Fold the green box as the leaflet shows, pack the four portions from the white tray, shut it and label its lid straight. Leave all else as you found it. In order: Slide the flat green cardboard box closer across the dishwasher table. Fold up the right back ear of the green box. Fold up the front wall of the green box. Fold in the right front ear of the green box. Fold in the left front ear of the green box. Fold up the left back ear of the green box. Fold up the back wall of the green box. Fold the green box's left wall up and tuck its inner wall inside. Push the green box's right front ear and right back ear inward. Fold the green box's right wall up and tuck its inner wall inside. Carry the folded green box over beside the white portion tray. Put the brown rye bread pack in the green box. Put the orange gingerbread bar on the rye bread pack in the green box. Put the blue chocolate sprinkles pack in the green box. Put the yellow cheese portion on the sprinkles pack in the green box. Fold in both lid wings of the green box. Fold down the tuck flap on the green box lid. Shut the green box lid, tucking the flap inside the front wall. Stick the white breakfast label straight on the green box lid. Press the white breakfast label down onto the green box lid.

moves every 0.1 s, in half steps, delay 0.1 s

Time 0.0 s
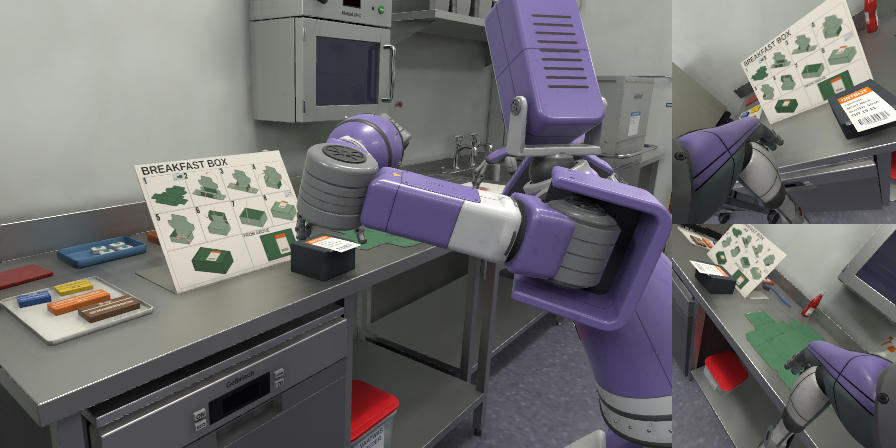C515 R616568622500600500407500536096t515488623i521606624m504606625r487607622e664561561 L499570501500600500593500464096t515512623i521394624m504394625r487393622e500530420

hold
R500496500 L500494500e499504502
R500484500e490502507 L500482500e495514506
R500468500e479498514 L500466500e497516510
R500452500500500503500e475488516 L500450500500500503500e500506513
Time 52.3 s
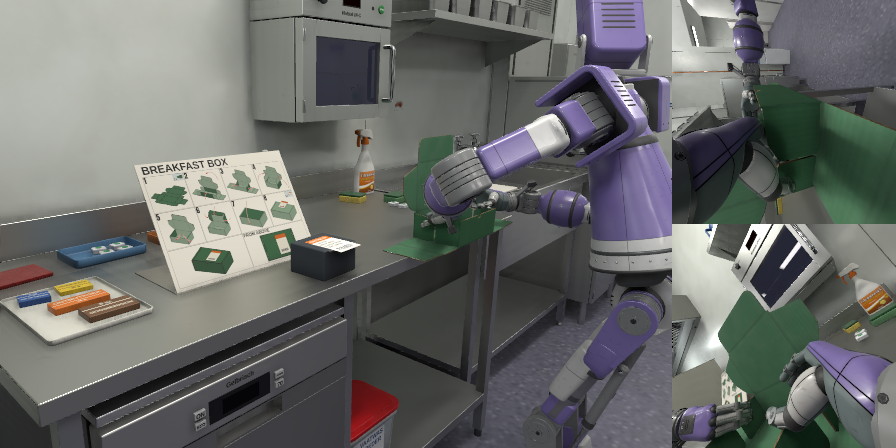C515 R608587655432517429428472563043t520521624i521579625m505579625r491582621e716587629 L569596621449557565421499438019t514471624i518436625m504437625r487437622e562542508

hold
Rt495494500i500501500
L505488494t501503500i501498500m500498500r500497500
L519468479
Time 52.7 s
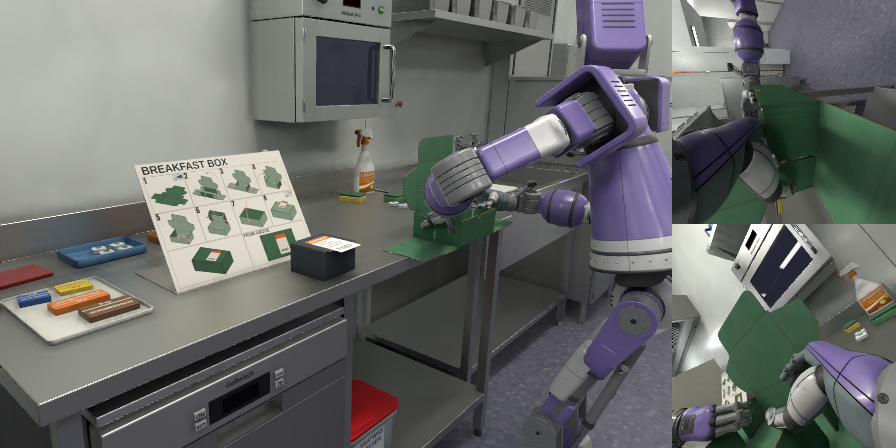C515 R608587655432517429427472563045t520520624i521580625m505580625r491582621e716587629 L569596621449557565421499438023t515472624i521434625m504434625r487434622e562542508

Rt495494500 L521460473501498498500i500497500m500497500r500497500
L513470477
L492484471504498491500t500504500i500496500m500496500r500496500
L468490453510494477500
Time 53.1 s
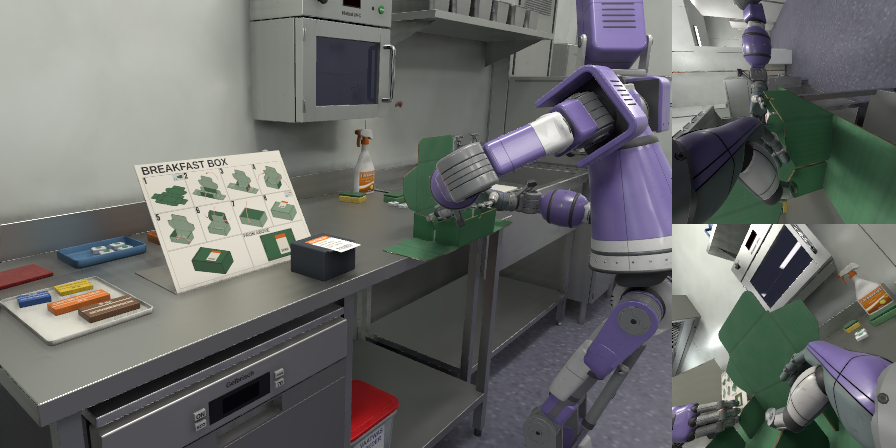C515 R608587655432517429427472563046t520520624i521580625m505580625r491583621e716587629 L572589616449557565422501438029t515475624i521431625m504431625r487431622e563539502

L451494432514490465500t500505500i500495500m500495500r500495500
L446500423515488464500t500504500
L447508421515488464500t500505500i500496500m500496500r500496500
L454518419515490464500t500504500i500496500m500496500r500496500
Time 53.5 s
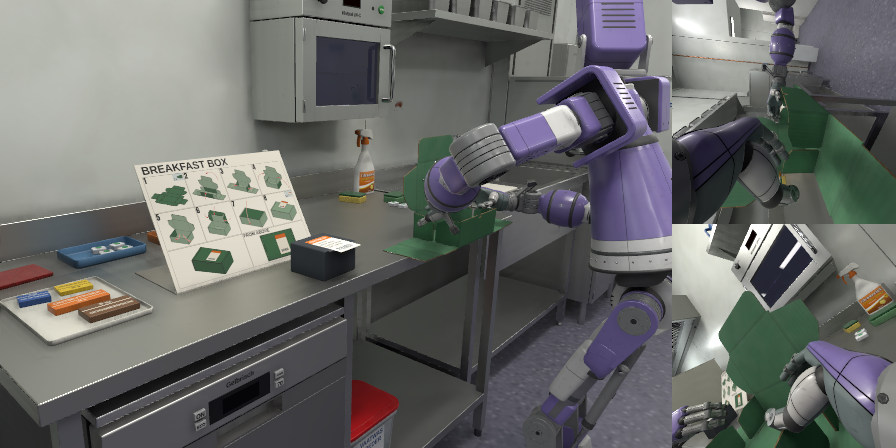C515 R608587655432517429427472563046t520519624i521580625m505580625r491583621e716587629 L563588602458561567429524434039t515480624i521426625m504426625r487425622e566529492

L459526418515490464500t500505500i500496500m500496500r500496500
L464536419515490464500t500505500i500496500m500495500r500495500
L468544420514488465500i500496500
L471552423516490467500t500505500i500495500m500495500r500495500
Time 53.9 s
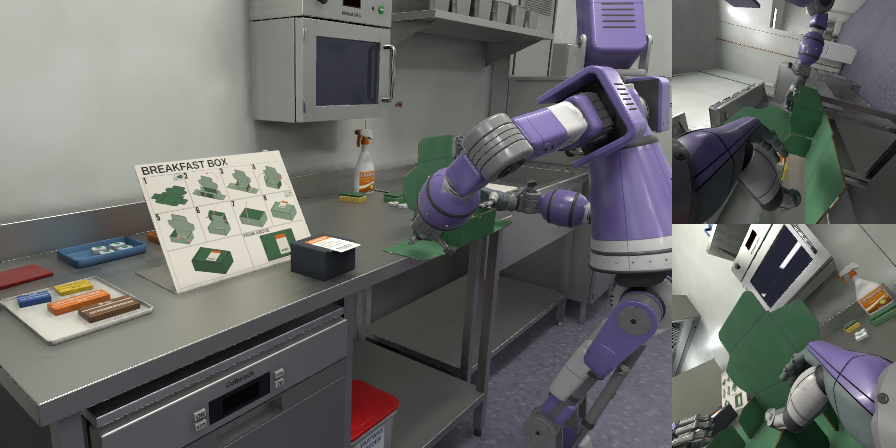C515 R608587655432517429427472563046t520519624i521580625m505580625r491583621e716587629 L555594585469563571444548433050t515486624i521421625m504421625r487420622e571525485

L477560425516490467500
L485572428515490464500t500505500i500495500m500495500r500495500
L495576441513488467500i500497500m500497500
L503580457513490470500
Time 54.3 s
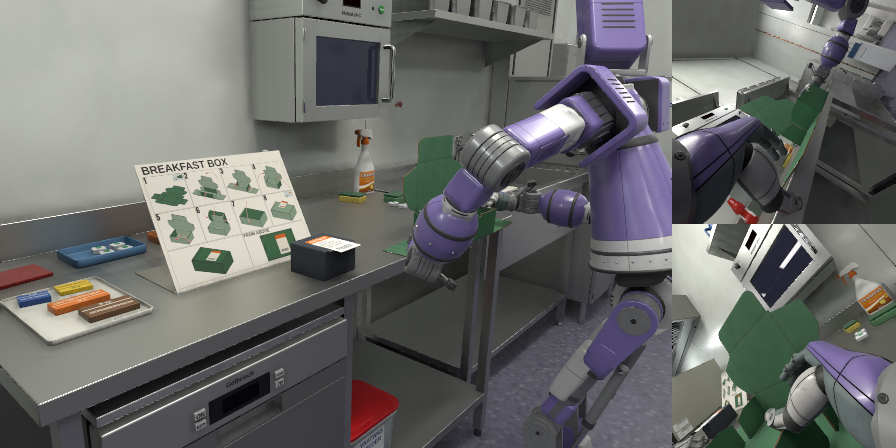C515 R608587655432517429427472563046t520519624i521580625m505580625r491583621e716587629 L551607570480562576463567435060t515490624i521416625m504416625r487415622e570529486

L511576479512490471500
L519568502511492473500
L524556528511492473500e497562543
L526542555511492473500e498554546
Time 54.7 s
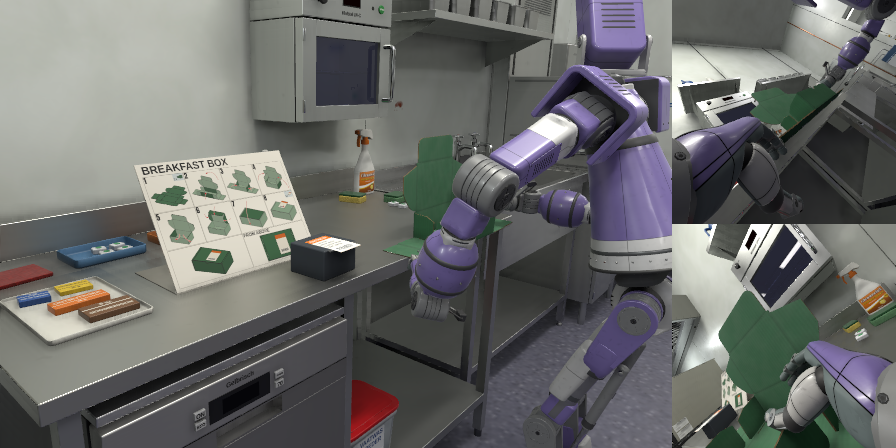C515 R608587655432517429427472563046t520519624i521580625m505580625r491583621e716587629 L554622566487559580482578440062t515492624i521415625m504415625r487414622e570543493

L522528557509492479500
L512514534
Rt495495500 L504506508500498497500
hold
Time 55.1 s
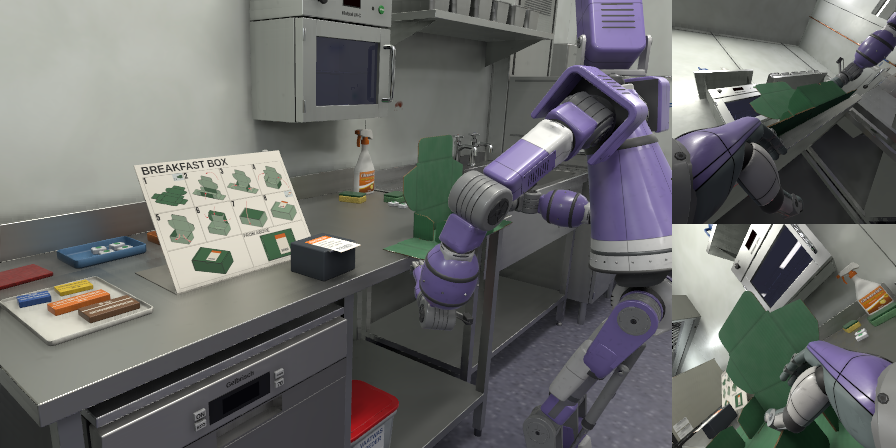C515 R608587655432517429427472563047t520519624i521580625m505580625r491583621e716587629 L558627575491556582494582443062t515492624i521415625m504415625r487414622e570552501

hold
R500520500
R501522498r497499500
R501522498r497498500
Rt494498500i500497500m499497500r496498500 L499500502
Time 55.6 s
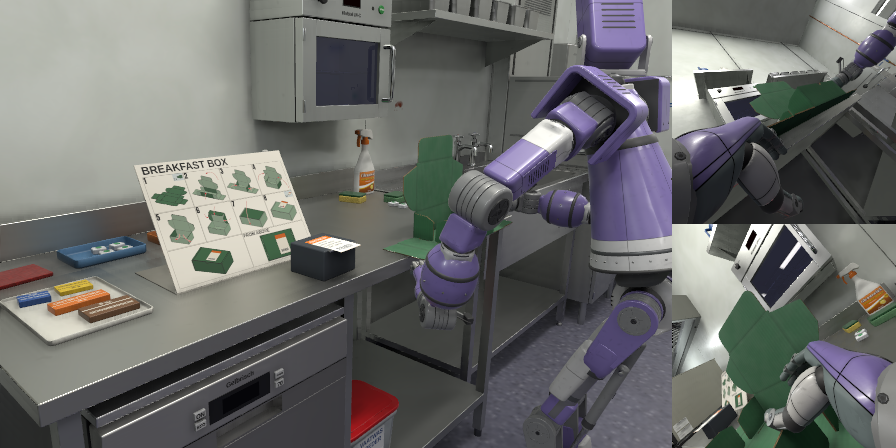C515 R608587655432517429428472563047t521519624i521580625m505580625r491583621e716587629 L558627575491556582494582443062t515492624i521415625m504415625r487414622e570552500

R498522499t493497500r497495500
Rt492496500r496494501
Rt491494500r496494501
R501522498t489493500r495495501
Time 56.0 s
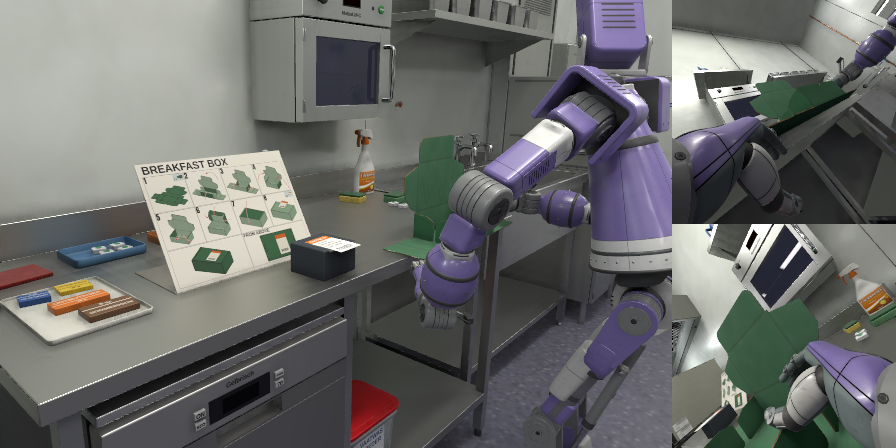C515 R608587655432517429428472563042t521520624i521577625m504577625r492580621e716587629 L558627575491556582494582443062t515492624i521415625m504415625r487414622e570552500

Rt488493500r495495500
Rt487492500r494496500
Rt487491499
Rt487490499 L497494500498502499500
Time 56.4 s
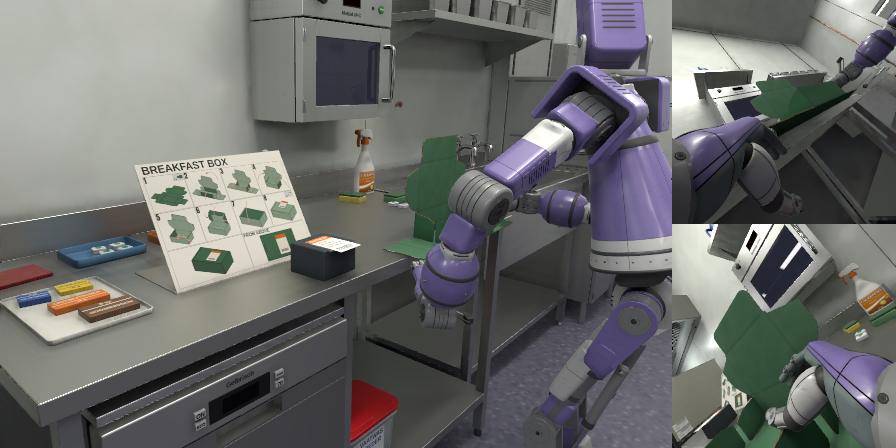C515 R608587655432517429428472563042t519520625i521577625m504577625r491577622e716587629 L558627575491556582494582443062t515492624i521415625m504415625r487414622e570552500

Rt487490499r494498500 L493468500494506501500
Rt487489499 L488438499488510503500
Rt487489499r494499500 L488412499480518503500
R501526498t487488498r493499500 L492400501476524502500
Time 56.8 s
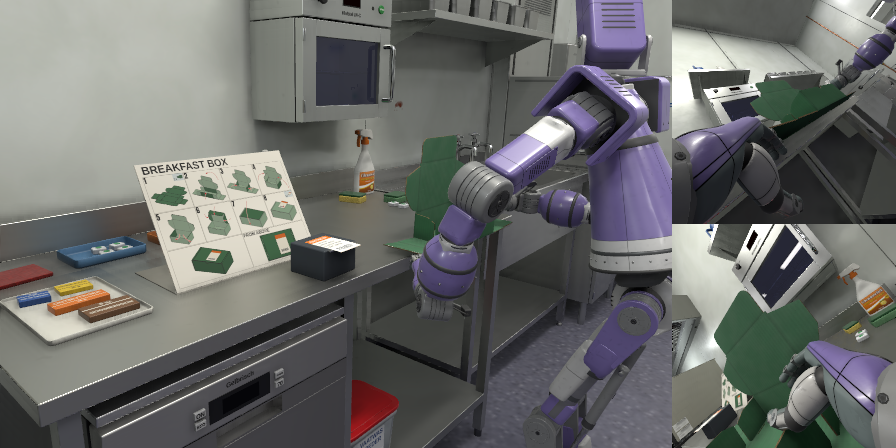C515 R608587655432518429428471563043t517520625i521577625m504577625r489576622e716587629 L557621574493560580491579440062t515492624i521415625m504415625r487414622e568545497

Rr493499500 L493400510477530500500
Rt487488498r493499500 L498404519478532499500
Rt488488498 L504414528477532497500m500499500
Rt488488498r494500500 L510414536476532499500
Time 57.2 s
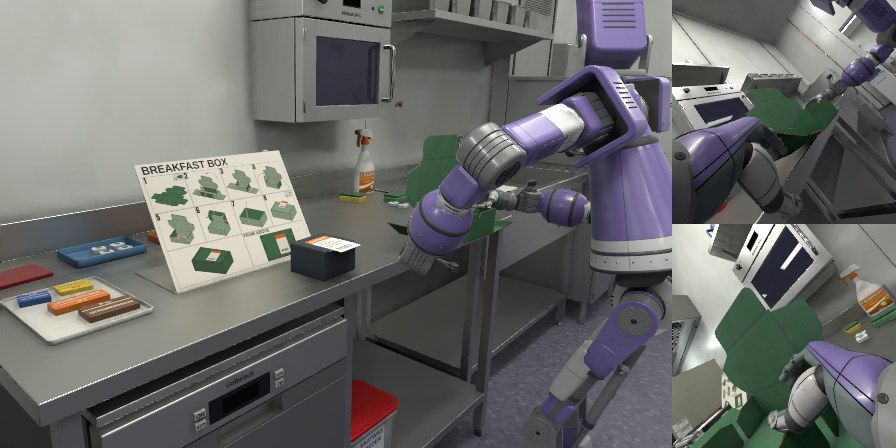C515 R608586656432518429428471563044t515518624i521577625m504577625r488576622e716587630 L557601575507572569478569431062t515492624i521415625m504415625r487414622e569527487

Rt488488498 L516422542476532499500
L522426550474532501500m500498500
L528434559472530504500
Rt496498500i500498500m500499500r499500500 L535442567472528507500
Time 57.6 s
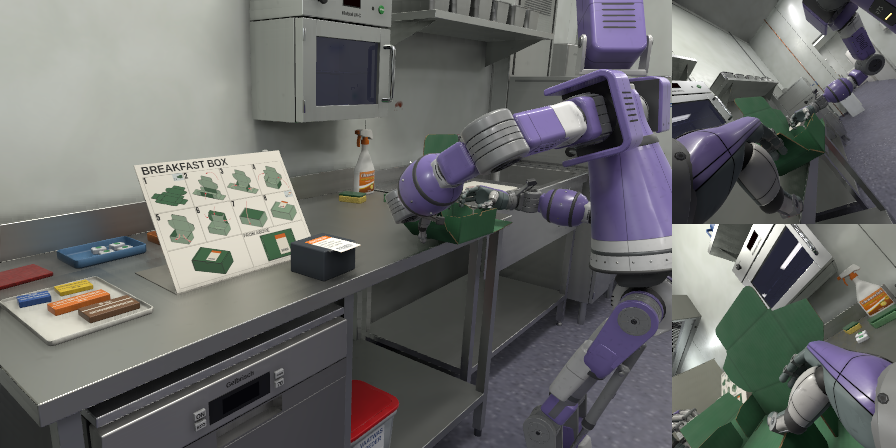C515 R608586656432518429428471563045t516517624i521577625m504577625r487577622e716587630 L561585582520583553462556427062t515492624i521415625m504415625r487414622e569522486

Rt499505500i500495500m500498500r500501500 L543450573474526508500e459482557
Rt499510499i500493499m500497499 L548462579474524511500m500498501
Ri500496499r498500500 L552476583474520511500
Rt497500500i500500499m500499500 L555494583476516509500
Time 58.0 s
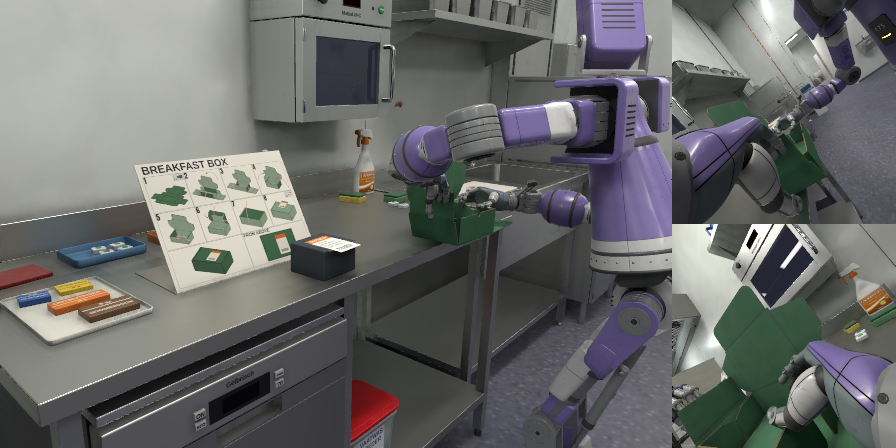C515 R608587655432518429427472563035t519524624i521573625m504575625r491579621e716587629 L569575595523592532445539427063t515492624i521415625m504414625r487414622e562519497

Rt497496500i500503500m500501500 L550516573472510501500
Rt497494501i500503501 L544538564469506494500t500498500i500501500m500500499r500501500
Rt497493501i500503501 L536560552467502484500t500499500m500501499
Rm500501501 L527570541470502480500t500496500i500503500m500503500r500503500
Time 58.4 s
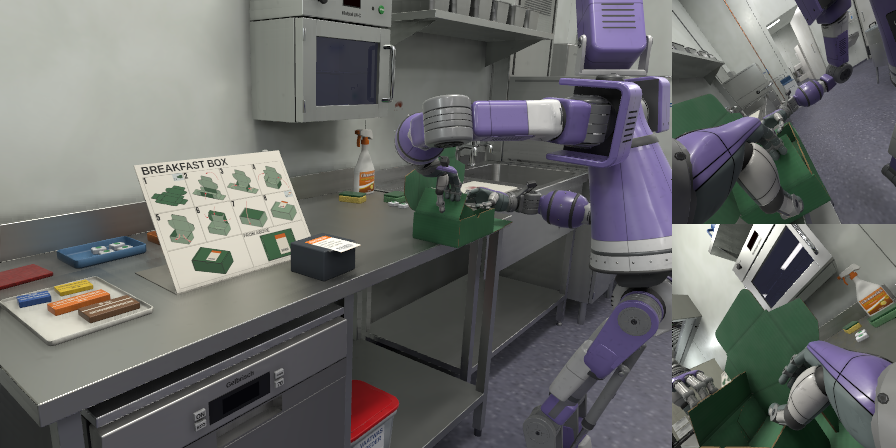C515 R608588655432518429428471563034t519526623i521574625m504576625r491580621e716588629 L580577609522597511438523425061t515492624i521416625m504416626r487414622e554515518

Rt497493501 L513566525477504480500t500496500m500501500r500504500
Rt496494500i500501500 L505556514482508484500t501487499i500507500m500503500r500506500
Rt496494500 L498540506485504493500t502475496i500514498m500507499
Ri500501500 L496528502486500502500t502475495i500515498m500509499r500506500
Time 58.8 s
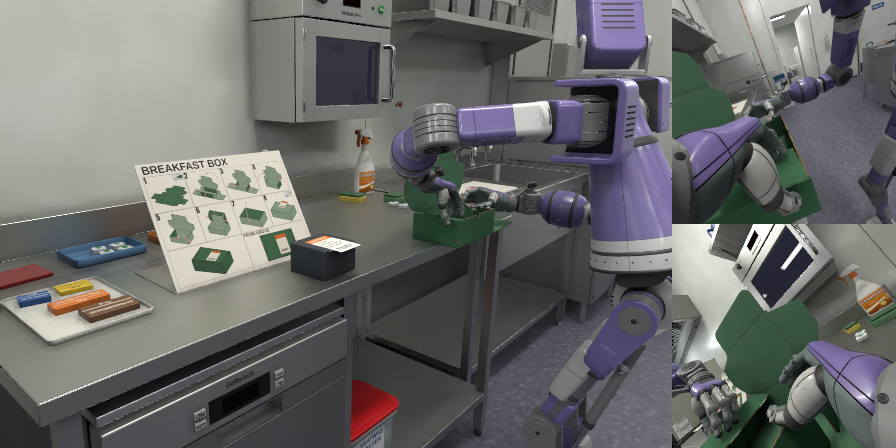C515 R608588655432518429428471563038t519524624i521575625m505577626r491579621e716588629 L584589614535594494438518424053t515486624i521419625m504418625r487418621e552522533

L494520501486498505500t501482496i500509498r500503500
L496520502488498506500t500480496i500508499m500510499r501504500
L496522505487498507500t499481496i500507499m500510499r501504499
L498520506488498509500t499481496i499508499m500509499
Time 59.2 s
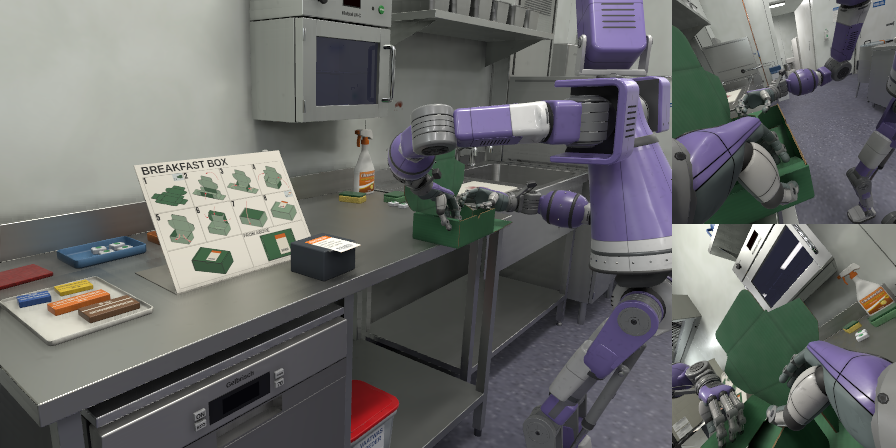C515 R608588655432518429428471563038t520523624i521576625m505577626r491579621e716588629 L583594613533593485438509422031t517475622i521433623m504426624r487423621e552521538

L499520504488500509500t499479494i499508498m500507499r500503500
L499518504490500510500t499478493i499508498r500503500
L499518504490500510500t500477492i500508498m500505499
Rt495494501 L501518506491500508500t500477492m500505499r500503500
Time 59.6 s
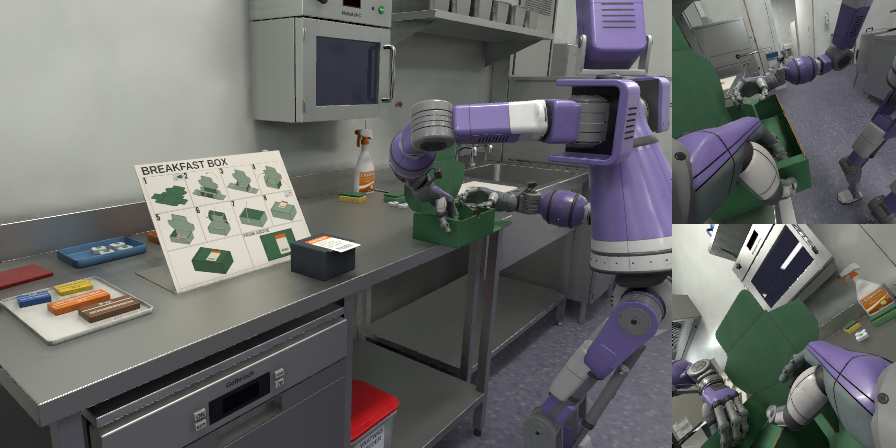C515 R608588655432518429428471563039t520523624i521576625m505577626r491579621e716588629 L582597612527593477438499422016t517469622i520440622m504435623r488427621e552519541

L499516504492500507500t500477492i500506499m500505499r500503500
Rt495494500 L500512503t500476491i500506498m500504499r500503500
L500508503t499476490i500507498m500504499r500503500
Lt499475490i500508497m500504499r500503500
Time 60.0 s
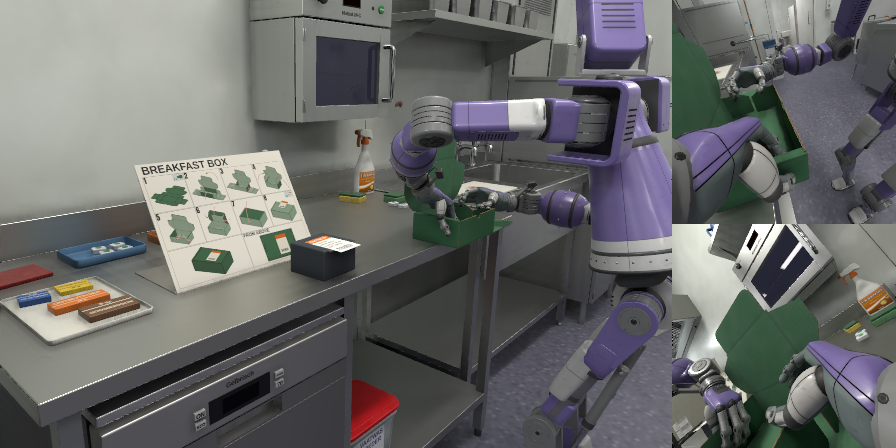C515 R608587655432518429428471563040t520522625i521576625m505577626r491579621e716588629 L581599611523593471438491422006t518464621i521445622m504441622r488430621e552518544

L500506503t500475490i499510497m500504500r500503500
Lt500474488i499511496m500505499r500503499
L499508502506500495500t500473487i499512495r500503499
L498508499513500490500t500471486i500515494m501507497r500503499
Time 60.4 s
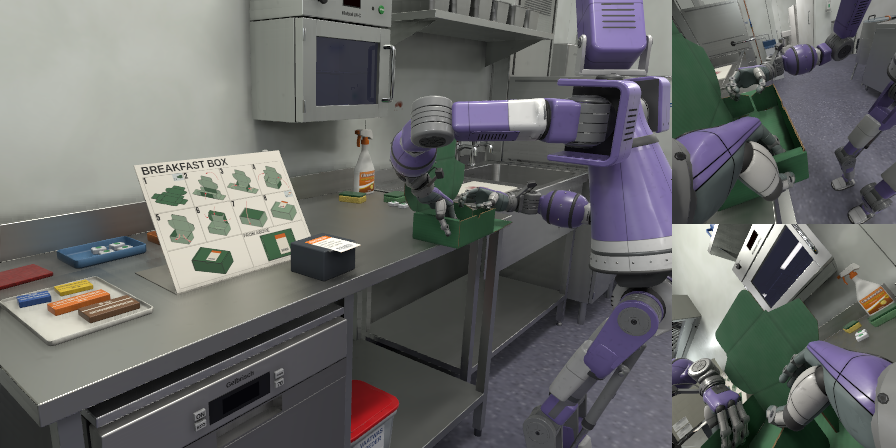C515 R608587655432518429428471563039t520523624i521576625m505577626r491579621e716588629 L581598611523593472438492422005t517462622i520444623m504442623r488434621e552518544

L497508498521500483500m501508497r500502500
L498508499523500480500r500502500
L498510499527500478500i499517493m500508496r500502500
L498510499525500481500
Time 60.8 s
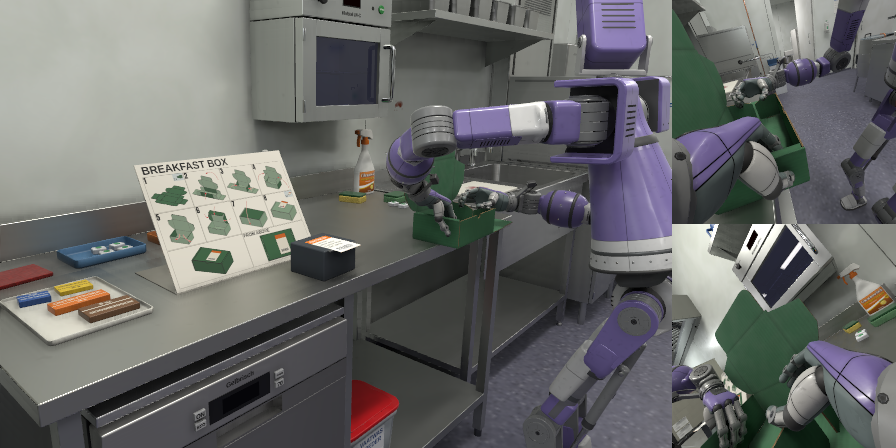C515 R608587655432518429428471563039t520523624i521576625m505577626r491579621e716587629 L581598611535593485438510422003t518461622i522443624m505442623r488437620e552526536

L500510500515500487500
Li496518491m500509495r500502500
Lt498474487
hold
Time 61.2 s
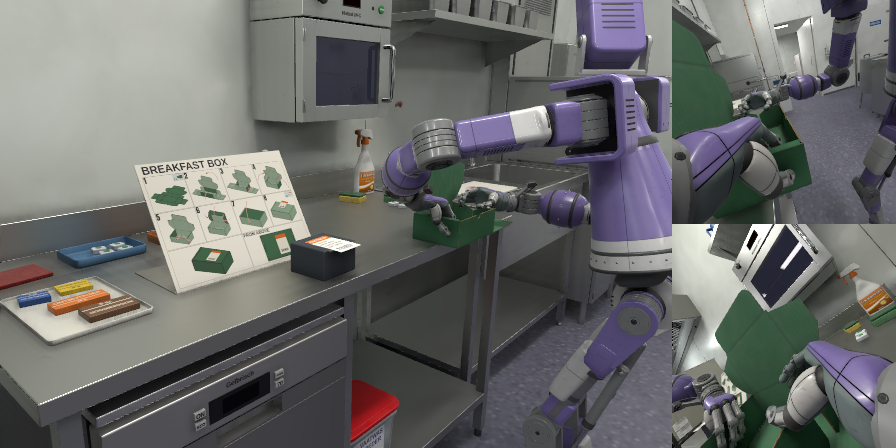C515 R608587655432518429428471563039t520523624i521576625m505577626r491579621e716587629 L580599611542591493439522424003t519460621i523442624m504442623r488439620e553529533

L502508504498500503500t498478490i500515493r500501500
L502512507490500510500t497484494i501512495m501507496
L504514508481498515500t497488496i502510496m501506497r500500501
L502516507474498505500t496491497i501508497m501505497
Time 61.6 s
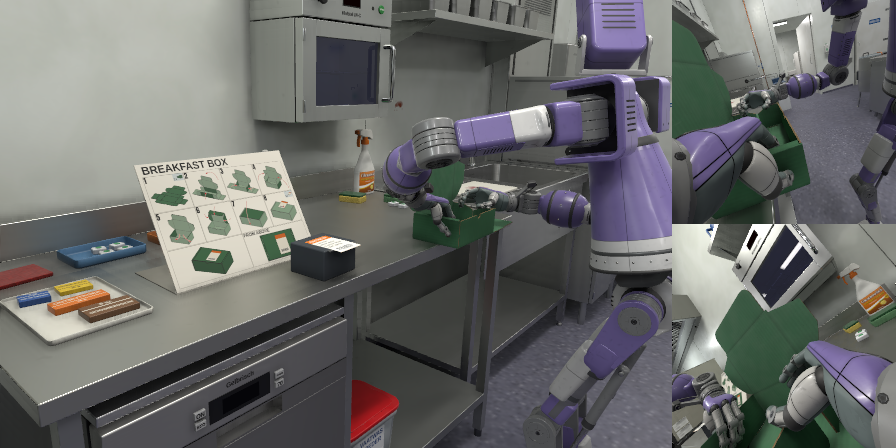C515 R608587655432518429428471563039t520523624i521576625m505577626r491579621e716587629 L581598610540591490438518423003t517460621i519442624m503442623r488440620e553528534

L501520506473496489500t500488496i500506498m501501500
L500524503473496479500t501488496i500504499m500499501
L500522500479496479500t502489496i500502499
L502520501487498485500i500503499
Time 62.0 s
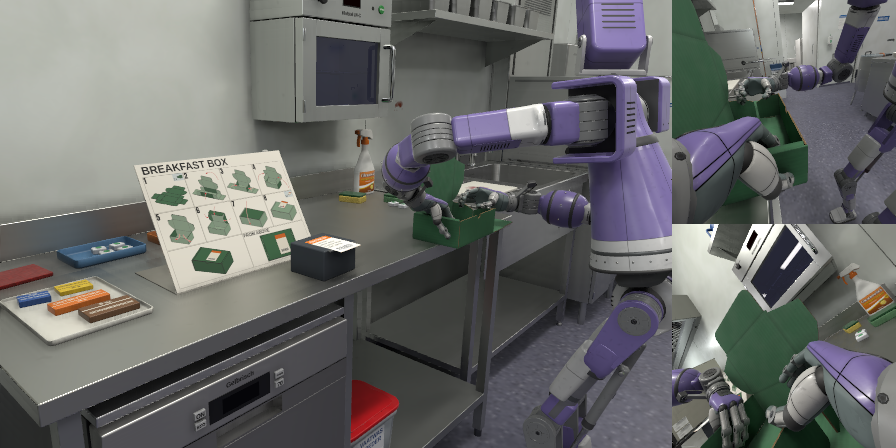C515 R608587655432518429428471563039t520522624i521576625m505577626r491579621e716588629 L581600611543587475440506420005t516462622i521443623m504442623r488440621e553527542

L501524498t502490497i500502500
L500524497t500490497i500503499
L501524496494496495500t500493498i500502499
L501524496491496496500t499498499i500501499
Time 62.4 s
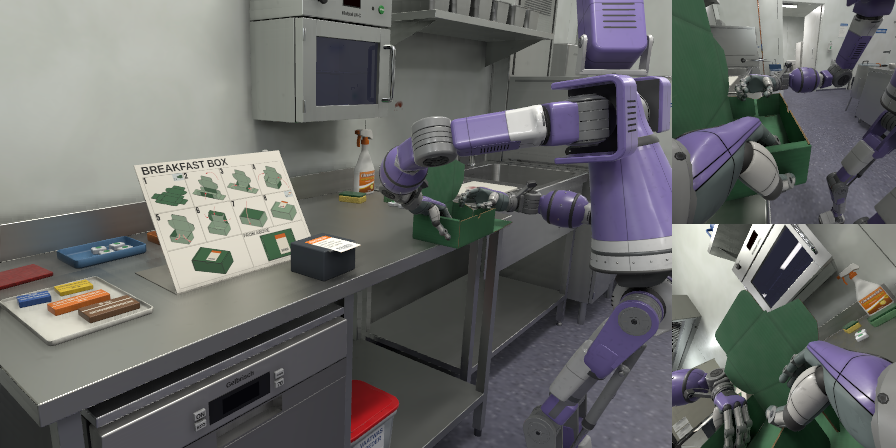C515 R608587655432518429428471563039t520523624i521576625m505577626r491580621e716587629 L581601611546584471440506420007t517464623i521443624m504442624r488440621e553529545

L499524494488496499500t499500500i500499500m500499500r500499500
L498524493486496499500t499501500i500498500m500498500r500498500
L497522490484496498500t500501500i500498500m500497500r500497500
L497524490484498498500t500501500i500498500
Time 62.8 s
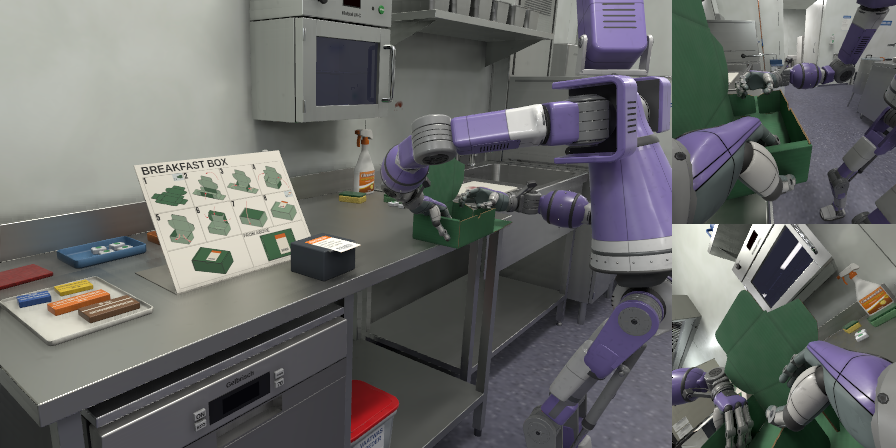C515 R608587655432518429428471563039t520523624i521576625m505577626r491580621e716587629 L581601611543585470441502420009t517466623i521442623m504441624r488439621e553527545

L497524490485498496500
Lt500502500i500498501m500498501r500498500
R498518499r498498500 L499522492491498488500t499501502i500497502m500500502r499502501
R498510499t495494501i500501500m499501500r498499500 L499518492500498480500t499499502i500499502m500502502r499503501
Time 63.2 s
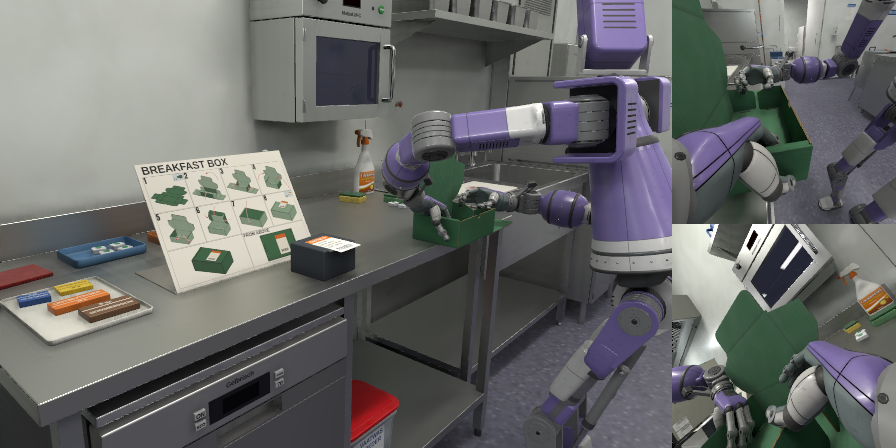C515 R608587655432518429428471563039t520523624i521576625m505577626r491580621e716587629 L581602611540586467441497419013t516467623i521440624m504438624r488437621e553526546

R498502499t495493501 L499514492509498474500t499498501i500502501m500504501
R498494499t495489500i500506500m499506500r498504500 L499512492511498473500t499495500i500504500m500505500r500505500
R498486499t496495500i500502500m500501500r498499500 L499512492509498474500t500498500i500505500m500506500r500506500
R500480500498500499500t497491500i500506500m500506500r498504501 L499512492505496481500t500498499i500505500m500506500r500506500
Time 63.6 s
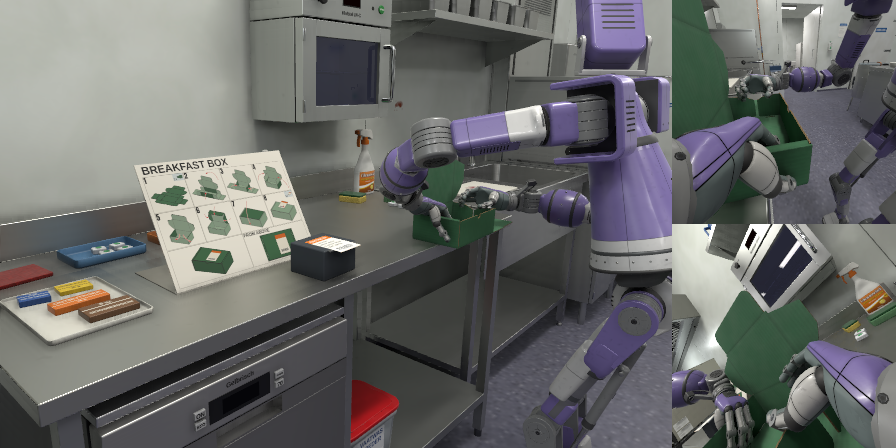C515 R608587655432518429427473563046t517517625i521578625m504578626r490580621e717587630 L581601612547584474440509421013t515468625i521440625m504441626r487440622e553530544

R510482507504500501500t498490500i500505500m500505500r497505501 Li500505500m500506500r500506500
R537492528518502503500t499490499i500505500r497507500 Li500506500r500505500
R563502546529504505500t499492499r498503500 Lt501495499i500502500m500501499r500505500
R576510553538504506500r500500499 Lt501489497i499502498m500502498r501502499
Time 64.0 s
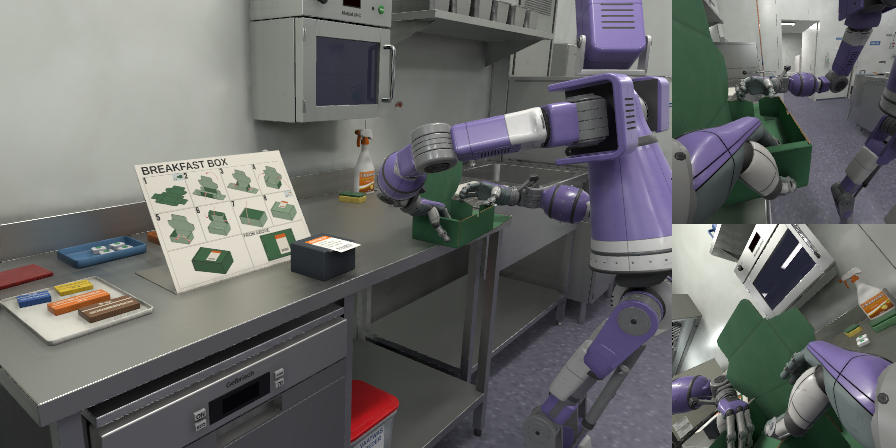C515 R611583657432520430428469562063t515507625i521584625m504584626r487586622e719586631 L582601612552583477440515421008t514470625i521446626m504447626r487447622e554532543

R576516553540502508500t499497500r501499500 Lt502483495i499504497m500503498r501503499
R574524549538502506500r501499500 Lt502481494i499506497
R570530546538504506500t499499500 L498514493t502483495r500502499
R568534542538504506500t499501500 Lm501504498r500503498
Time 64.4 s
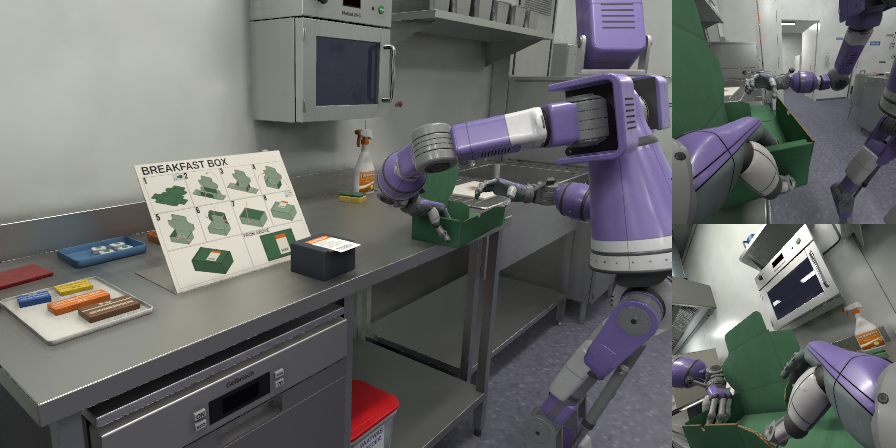C515 R627586668429535440431451553067t514504624i521585625m504585626r487586622e725584630 L582601611552583477440515421005t515467624i521447625m503447625r488448622e554532543

R567538541538502506500t500503500 Lr500504498
R565544540539502505500t501504500e509494502
R562548537539502505500e506496502 Lt501484495r501503499
R560554533539502505500e500498503
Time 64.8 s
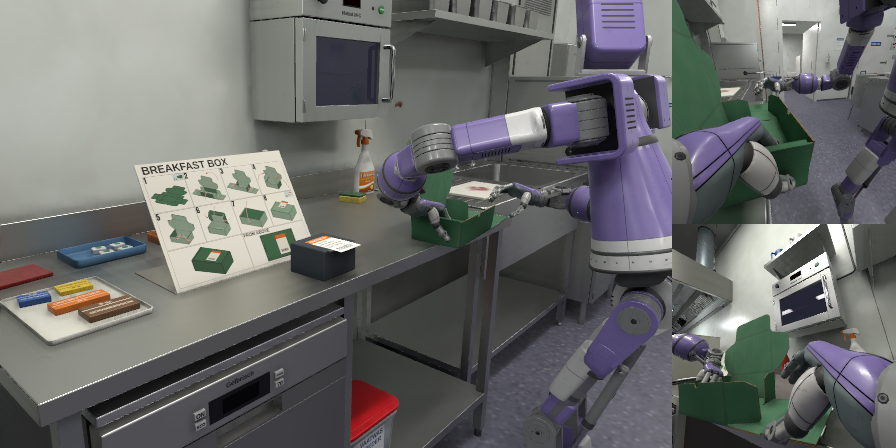C515 R641594677425547453435435539065t514506624i521585625m504585626r487586622e727583629 L581601611552582478441516421005t515467625i520447625m504447625r487448622e554532543

R557560528538504506500e495502504
R552566524540504508500
R547572521541504506500
R536576512539502505500
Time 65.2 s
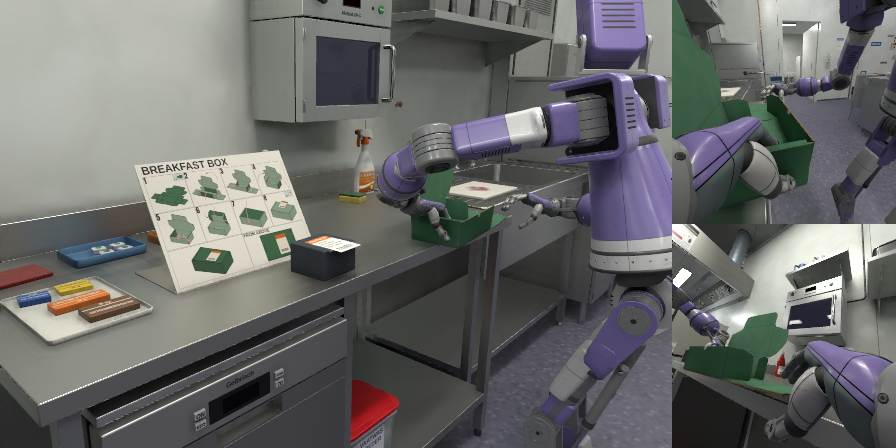C515 R653606683422554469439423520063t515508624i521585625m504585626r487586622e726584629 L581601611552582478441516421005t515467625i520447625m504447625r487448622e554532543

R522576504538502504500
R504568495535502504500
R484556485532502504500
R461538478530502503500
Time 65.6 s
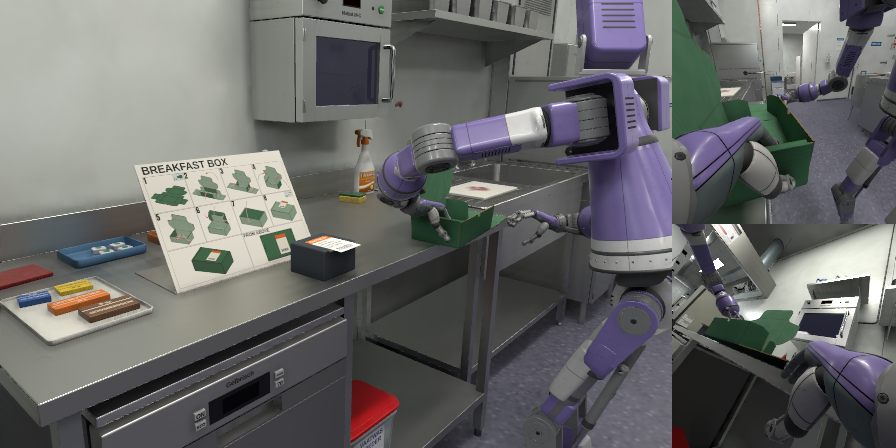C515 R659621685419557486442418500063t515508624i521585625m504585626r487586622e721585630 L581601611552582478441516421005t515467625i520447625m504447625r487448622e554532543

R450524477528504503500
R465512486516502502500
R486506495
Lr501504498
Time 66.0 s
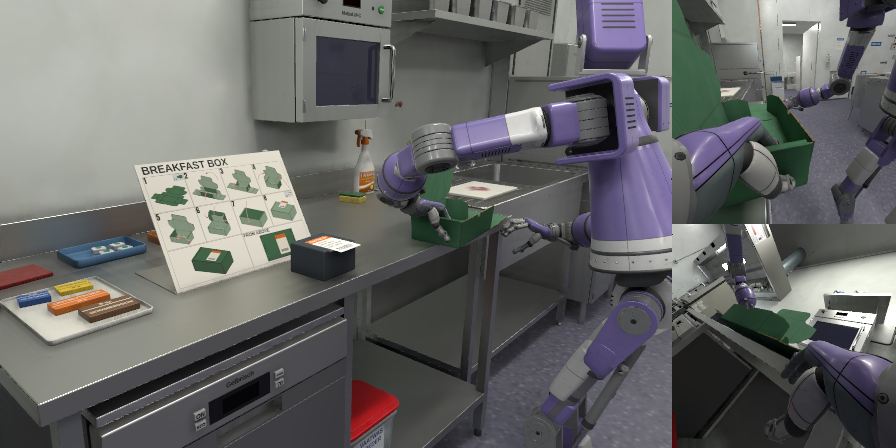C515 R651626681417556498445418486063t515508624i521585625m504585626r487586622e716588626 L581601611552582478441516421005t515467625i520447625m504447625r487448622e554532543

hold
R504496498497500498500 Lt501481494i500507497m500505498
R520480490484500495500 L502512497t501479493i500508497m500505497
R537464481469500491500 Lm500506497r500504498
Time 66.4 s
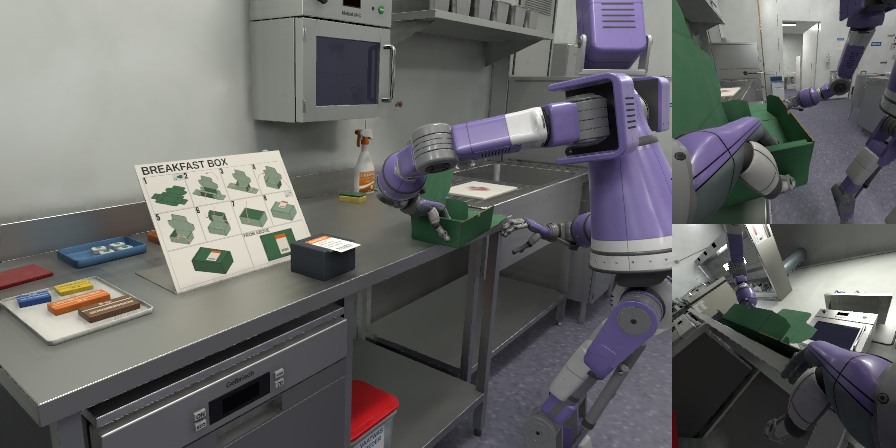C515 R651626681418557497444418487063t515508624i521585625m504585626r487586622e716588626 L581601611552582478441516421005t515467625i520447625m504447625r488448622e554532543

R539452475461500488500 L502512497
R531446473460500487500e560480471
R513440473460500490500
R497438475460500490500
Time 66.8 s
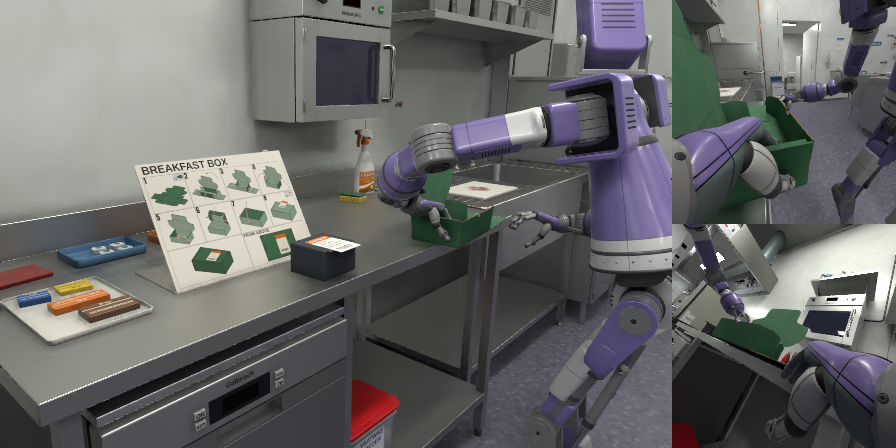C515 R658617676422561483438422506063t515508624i521585625m504585626r487586622e727585620 L582601612552582478441516421005t515467625i521447625m504448625r487448622e554532543

R480442477460498490500
R466450482460498490500 L501514496
R457458487460500490500
R450464490460500487500
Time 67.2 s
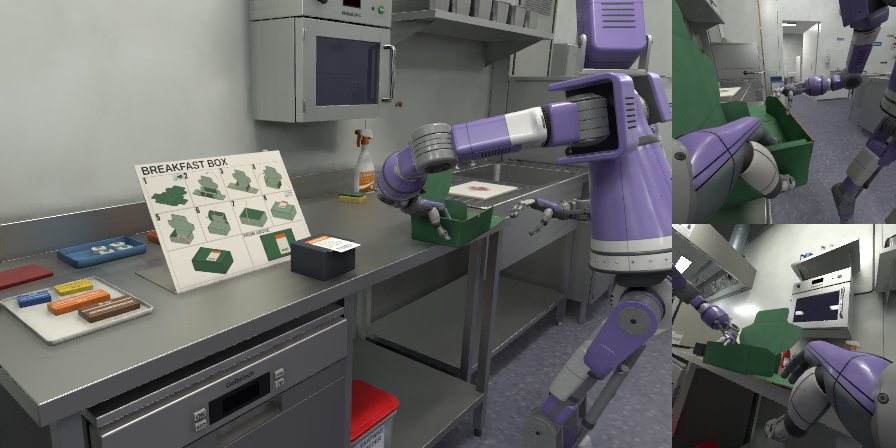C515 R654604670428558463432433529063t515508624i521585625m504585626r487586622e734582618 L582601612552582478441516421005t515467625i521447625m504448625r487449622e554532543

R448470493460500487500
R444474495460500490500
R442478496460500490500
R441484495460500487500
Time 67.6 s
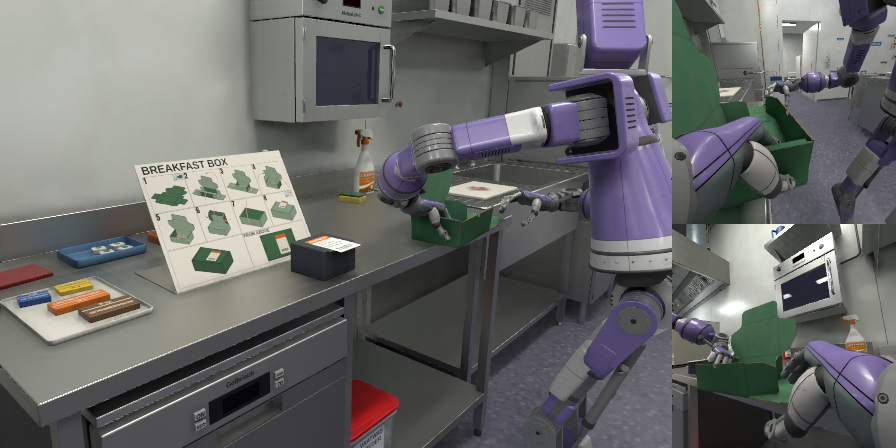C515 R645599668432553449427448544063t515508624i521585625m504585626r487586622e734581623 L582601612552583478441516421005t515467625i521447625m504448625r487449622e554532543

R442488496461500488500e488494541
R443490499461500488500
R441492498460500487500
R441494498463500489500
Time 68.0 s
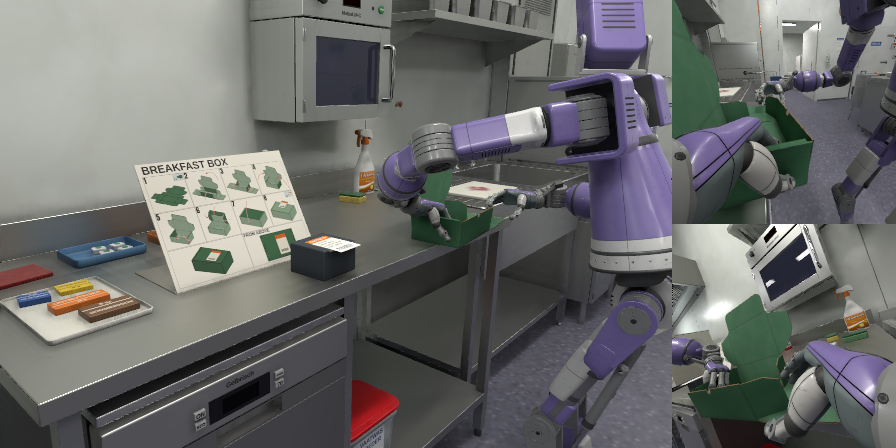C515 R633595667436542435423468555063t515508624i521585625m504585626r487586622e731580631 L582601612552583478441516421005t515467625i521447625m504448625r487449622e554532543

R440496502473502492500
R438496508482502494500
R441496508
R444498500i500501500m500501500r500501500
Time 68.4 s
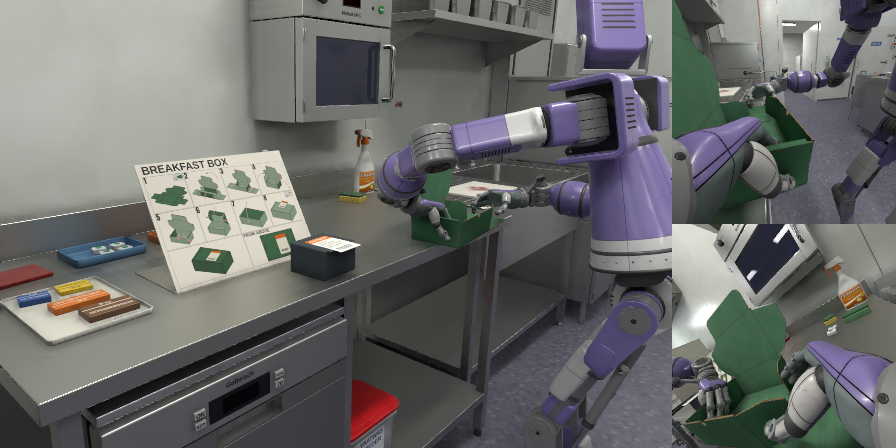C515 R621593667438531428422485561063t515508624i521585625m504585626r487586622e725580638 L582601612552583478441516421005t515467625i521447625m504448625r487449622e554532543

R448498483500500500500
R447498467t500497500i500503500m500503500r500503500
R452500461t500496500i500503500m500503500r500503500
R459500461r500502500
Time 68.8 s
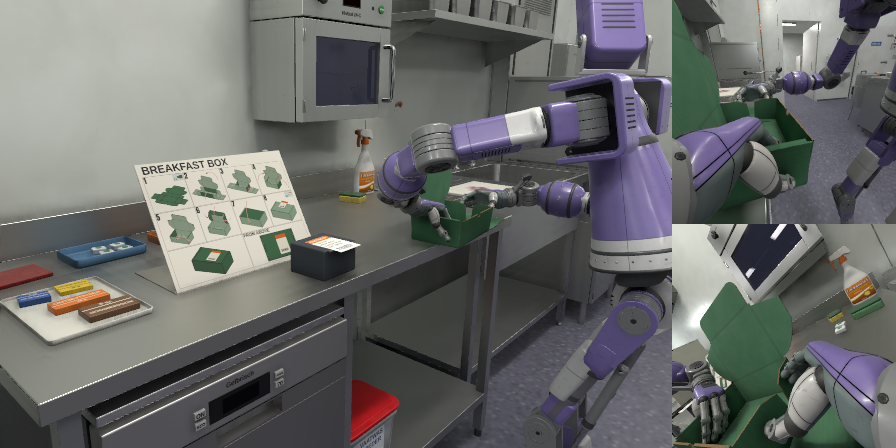C515 R611593664438531427422486561065t515507624i521586625m504586626r487587622e718582640 L582601612552583478441516421005t515467625i521447625m504448625r487449622e554532543

R470500464t501495501i500506500m500504500r500504500 L501512496
R478500466m500503500r500502500
R489502471t501492500i500508500m500506500r500506500 Lm501505498r501505498
R495502476t501493499i500507499r500504500
